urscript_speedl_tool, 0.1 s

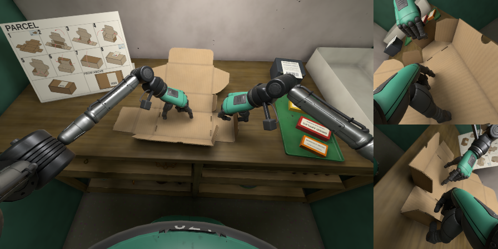R 162 488 370, 14 97 19, -97 9 23, 16, tips 16 19 106, 19 55 108, 6 44 74, -9 40 66, -21 39 59. L -34 526 416, 1 100 2, -100 1 -1, 65, tips 18 9 123, 16 -98 126, 6 -44 75, -10 -40 66, -21 -39 60. Base. Head 3 50. Camera 541, 0 81 58, 100 0 0

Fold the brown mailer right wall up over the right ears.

speedl(in_tool([-0.004, -0.047, 0.003, 0.00, 0.00, 0.00]), a=5) # right
rq_move(220) # right
set_thumb([-0.001, 0.014, 0.000]) # right
set_index([0.000, 0.000, 0.000]) # right
set_middle([0.000, 0.000, 0.000]) # right
set_ring([0.000, 0.000, 0.000]) # right
set_little([0.000, 0.000, 0.000]) # right
speedl(in_tool([0.000, 0.000, 0.000, 0.00, 0.00, 0.00]), a=5) # left
rq_move(86) # left
set_thumb([0.000, 0.000, 0.000]) # left
set_index([-0.007, 0.011, -0.001]) # left
set_middle([0.000, 0.000, 0.000]) # left
set_ring([0.000, 0.000, 0.000]) # left
set_little([0.000, 0.000, 0.000]) # left
set_base([0.000, 0.000, 0.00])
set_head([0.00, 0.00])
